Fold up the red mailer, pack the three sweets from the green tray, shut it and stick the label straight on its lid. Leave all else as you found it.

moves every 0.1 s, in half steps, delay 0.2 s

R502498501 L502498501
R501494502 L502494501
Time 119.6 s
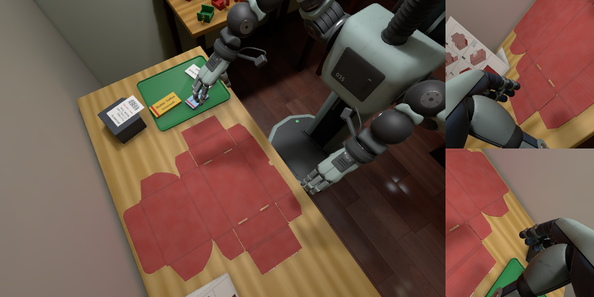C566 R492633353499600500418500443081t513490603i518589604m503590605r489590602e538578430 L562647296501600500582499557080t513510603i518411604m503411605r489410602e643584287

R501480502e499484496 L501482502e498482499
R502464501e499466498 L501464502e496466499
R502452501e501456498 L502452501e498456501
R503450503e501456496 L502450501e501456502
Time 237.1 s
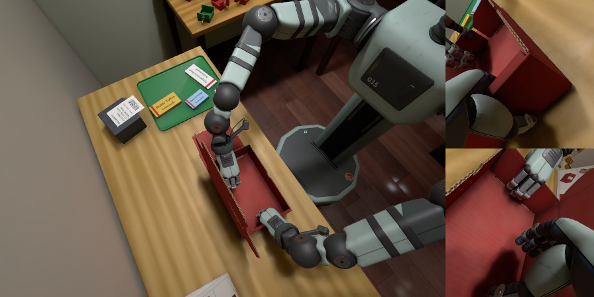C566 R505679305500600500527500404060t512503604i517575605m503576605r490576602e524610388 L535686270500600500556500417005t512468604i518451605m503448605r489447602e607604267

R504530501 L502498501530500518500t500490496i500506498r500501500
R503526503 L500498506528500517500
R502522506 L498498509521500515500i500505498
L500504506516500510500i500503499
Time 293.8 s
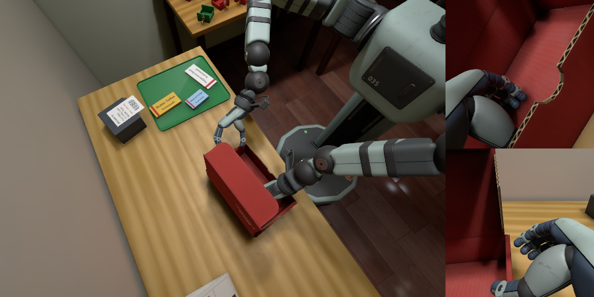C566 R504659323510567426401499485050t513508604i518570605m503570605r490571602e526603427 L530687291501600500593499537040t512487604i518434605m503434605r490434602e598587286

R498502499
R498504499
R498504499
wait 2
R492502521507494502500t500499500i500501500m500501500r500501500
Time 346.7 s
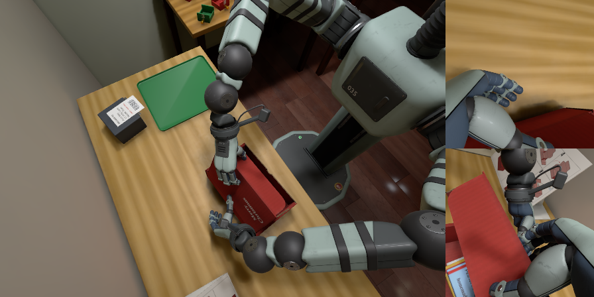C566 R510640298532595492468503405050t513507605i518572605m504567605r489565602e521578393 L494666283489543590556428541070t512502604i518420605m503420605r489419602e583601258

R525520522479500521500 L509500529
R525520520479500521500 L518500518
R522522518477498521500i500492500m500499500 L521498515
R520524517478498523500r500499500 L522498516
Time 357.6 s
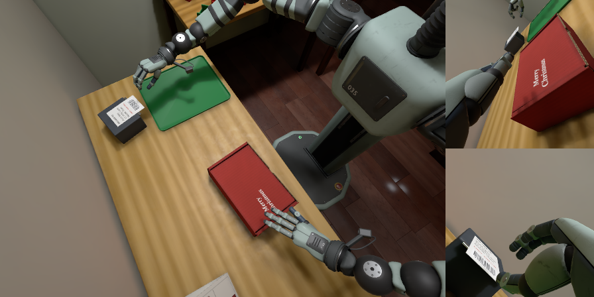C566 R427662381445566449451425455028t513519604i520560605m505560605r492534556e520619440 L545664263476596516579529446025t547413563i523379581m504371586r485378582e633585241

R482528476489500512500
R480512475493500506500
R480504477497500503500 Lt497499500
R481498479 Lt496499500
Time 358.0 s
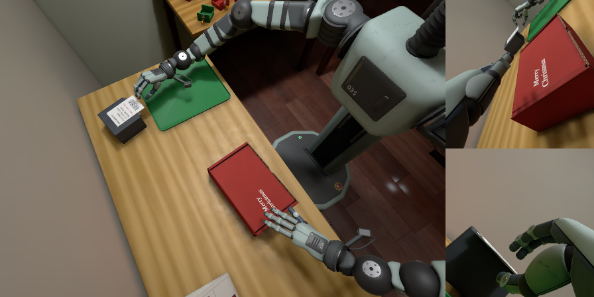C566 R422669376440556444458417462028t513519604i520560605m505560605r492534556e516633428 L544664262476596516579529446025t547413562i523379581m504371585r485378582e633585241

R482498480 Lt497499500
R488498487 Lt502501500
R496498495 Lt503501500
hold
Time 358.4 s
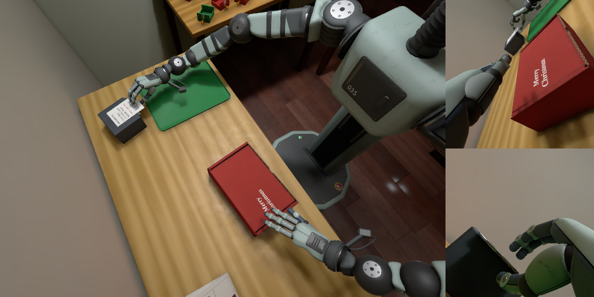C566 R418670372439556443459417462028t513519604i520560605m505560605r492534556e515638421 L545664262476596516579529446024t544412563i523379581m504371585r485378582e633585241

hold
Rt500504500i500496500m500496500
Ri500495500
Rt500504500m500496500
Rt500504500i500495500m500496500
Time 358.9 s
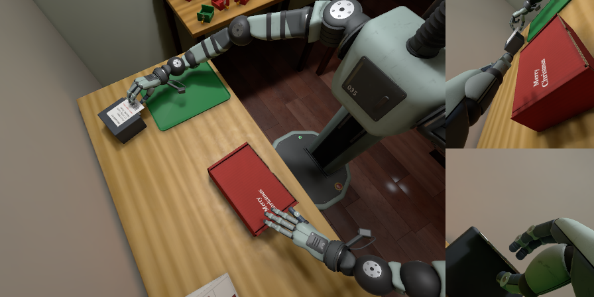C566 R418670372439556444459417462023t513521604i520557605m505557605r492534556e515638420 L545664262476596516579529446025t547413562i523379581m504371585r485378582e633585241

Ri500495500m500496500
Rt500503500i500495500m500496500
Rt500503500i500495500m500495500
Rt500503500i500495500m500495500
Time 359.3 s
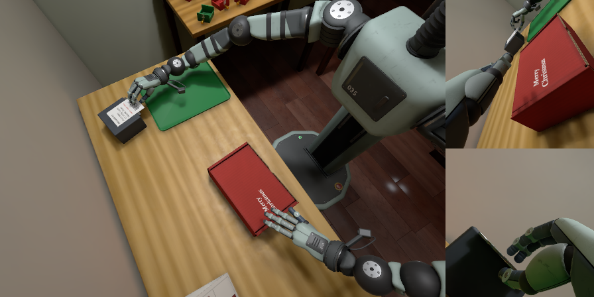C566 R418670372439556444459417462014t513525604i520551605m505552605r492534556e515638420 L545664262476596516579529446025t547413562i523379581m504371585r485378582e633585241

Rt500504500i500495500m500495500
Rt500504500i500495500m500495500
Rt499504500i500495500m500495500
Rt499504500i500499500m500495500
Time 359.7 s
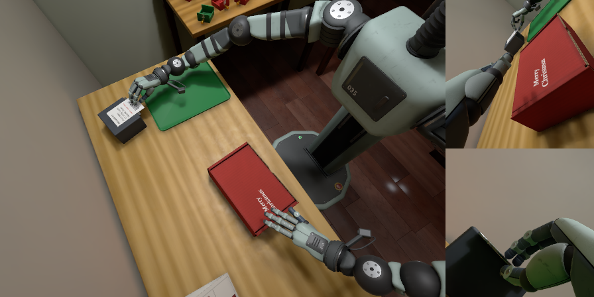C566 R418670372439556444459417462005t513529604i520546606m505547605r492534556e515638420 L545664262476596516579529446025t547413562i523379581m504371585r485378582e633585241

Rt499505500m500500499
Rt500505498i499496498m500497498
Rt501510497i498493498m499495497r500500498
Rt501513494i497490496m499492496
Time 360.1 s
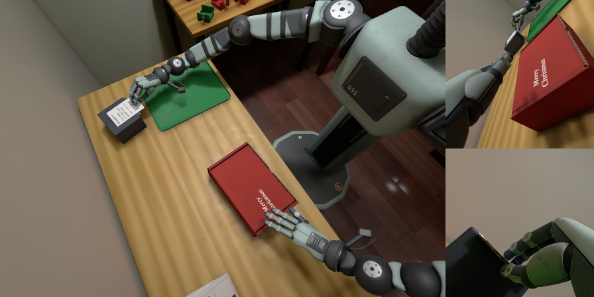C566 R418669372439556444459417462003t513531605i520546606m506546605r492534556e515638421 L545664263476596516579529446025t547413562i523379581m504371585r485378582e633585241

Rr500500497
Rm499492496
Rt502510497r500500498
Ri499492497r500500498
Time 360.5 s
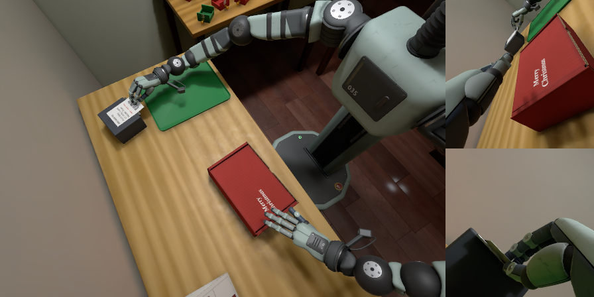C566 R418669372439555443459417463000t512533603i519544605m505545605r492534553e515638420 L545664262476596516579529446025t547413562i523379581m504371585r485378582e633585241

R502502501r500500498
R499490498503500497500t502511496r500500498
R494470493
R490452488505500496500r500500498
R490438486507500494500
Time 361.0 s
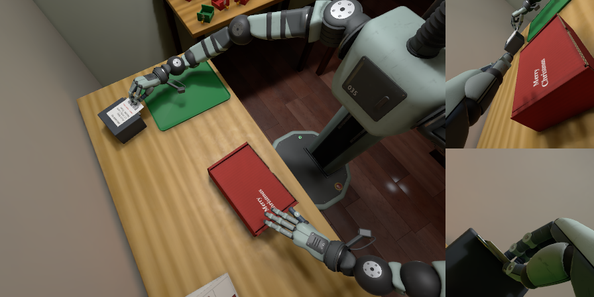C566 R417667372440556444458417462000t513533604i520543605m504543604r492534550e514634422 L545664263476596516579529446025t547413562i523379581m504371585r485378582e633585241

R493426490507500494500
R496420493507500494500r500501498
R507420489506500492500
R525422480506502492500e512430534
